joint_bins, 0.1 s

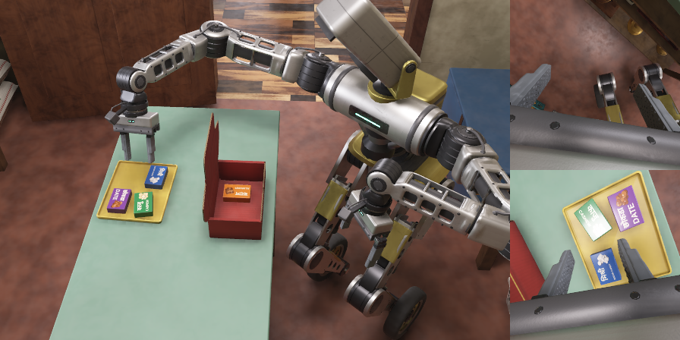R joints 114 67 -112 74 112 -76 -23, 518 -428 142, 27 26 -93, 47 -88 -11, 58. L joints 102 54 -87 133 -84 89 -126, 342 160 131, 16 -7 -99, -42 -91 0, 110. Torso joints 275. Base. Camera 1086 559 1190, -50 -49 -71, -69 72 -1

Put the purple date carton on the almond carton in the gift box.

114 115 133 103 135 133 104 135 128 128 128 128 128 128 128 255 128 128 128 128
